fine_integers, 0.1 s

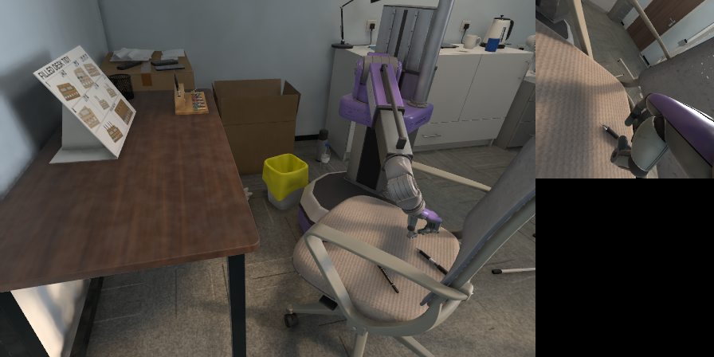R 479 476 545, 8 19 -98, -93 37 0, 6, tips 18 30 104, 18 65 105, 6 36 87, -9 31 79, -18 32 70. Base. Camera 1380 673 1229, -61 -60 -52, -71 70 3
47882,47635,54514,-16708,24508,1707,550,1757,3005,10398,1813,6498,10528,646,3613,8680,-883,3127,7855,-1828,3188,7031,0,0,0

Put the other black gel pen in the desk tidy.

46081,50125,52091,-17546,24340,1457,599,1761,2987,10408,1807,6514,10536,640,3672,8730,-885,3117,7806,-1795,3210,7088,21,13,6
